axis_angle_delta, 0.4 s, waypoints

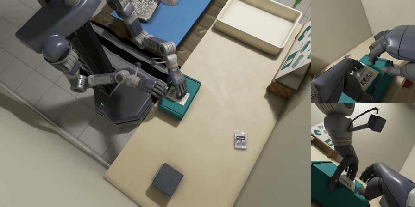R 497 -37 113, 76 12 -64, 62 12 77, 18, tips 14 29 124, 21 63 125, 4 63 125, -12 64 122, -28 66 109. L 532 15 75, 12 -33 -94, -88 39 -25, 92, tips 17 7 124, 21 -98 125, 3 -104 126, -13 -100 121, -28 -97 106. Base. Camera 796 -418 1194, -26 26 -93, 83 56 -7

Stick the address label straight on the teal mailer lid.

right position: 2.3 -1.6 0.0; rotation: -0.09 0.48 0.87 10.3; gripper: 1.8; thumb: 0.0 0.0 0.0; index: 0.0 -0.1 0.0; middle: 0.0 0.0 0.0; ring: 0.0 -0.1 0.0; little: 0.0 0.0 0.0
left position: 0.0 0.2 -1.1; rotation: 0.27 0.96 -0.06 2.8; gripper: 7.9; thumb: -0.8 -0.8 0.2; index: 0.0 -0.3 0.0; middle: -0.2 1.1 0.1; ring: 0.0 0.2 0.1; little: 0.0 -0.4 -0.2
base: 0.0 0.0 0.0
